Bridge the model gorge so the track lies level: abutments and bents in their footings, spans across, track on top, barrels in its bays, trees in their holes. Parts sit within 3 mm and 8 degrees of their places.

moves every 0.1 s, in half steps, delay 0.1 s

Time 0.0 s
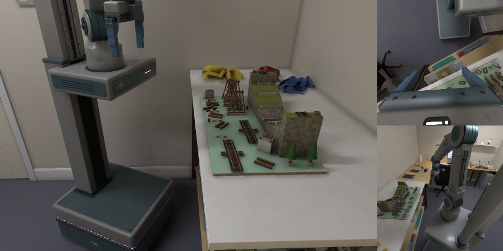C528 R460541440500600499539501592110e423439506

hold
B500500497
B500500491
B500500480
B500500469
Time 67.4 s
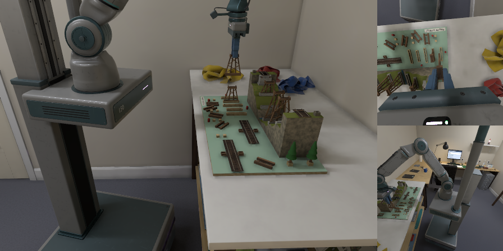C528 R549557509502600500495500600014e485458463

R565450406e508506452
R574478394
R576496390
R574518391
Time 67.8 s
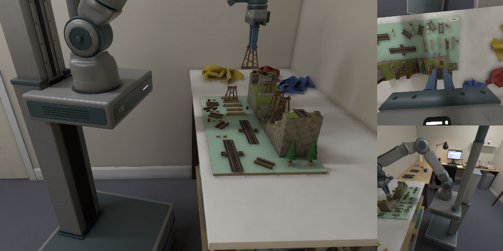C528 R563550488501600500495500600014e488461454

R569538395
R558566412
R542584435
R524590466
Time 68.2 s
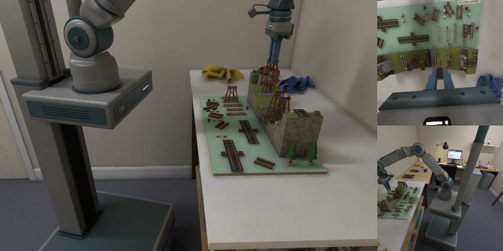C528 R575562470501600500495500600014e497470446

R510580487
R502556499
R500530503
hold
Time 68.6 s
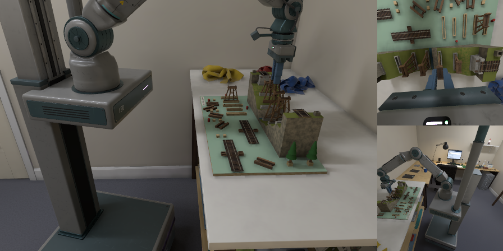C528 R577574468501600500495500600014e501476446

R499504498
hold
hold
R500500500500500500496
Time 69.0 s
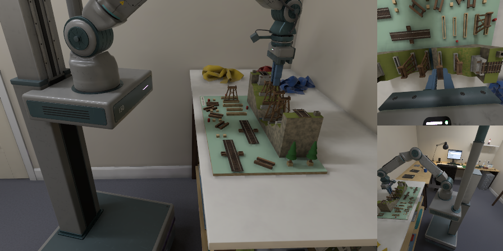C528 R577575468501600500495500600014e501476446

R500504500500500500509
R500510500
R500516500
R500518500
R500516500501500502509
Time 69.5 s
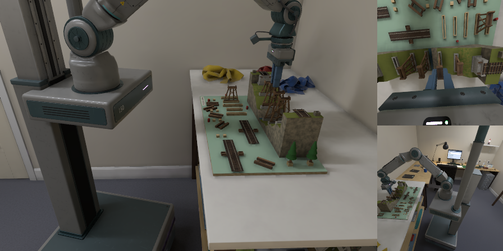C528 R577577468501600500495500600014e502477446

hold
R500502500
hold
R499502498500500500514
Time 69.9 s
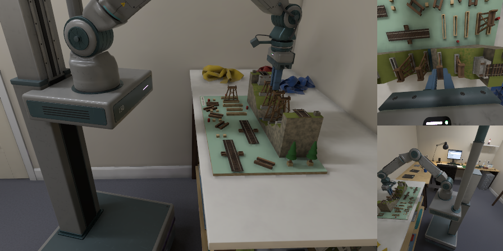C528 R577579468500600500495500600014e503478446

R499500498500500500504
R500500500500500500497
hold
R500500500500500500497
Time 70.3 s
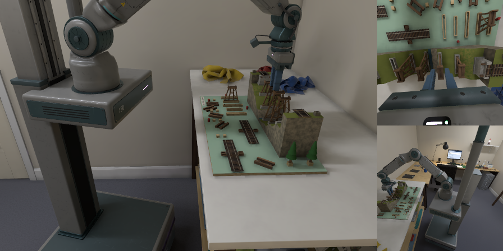C528 R577579468501600500495500600025e503478446

hold
R500500500500500500497
R500500500
hold
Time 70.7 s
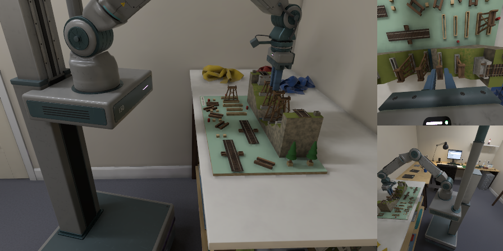C528 R577579468500600500495500600019e503478446

hold
hold
hold
hold
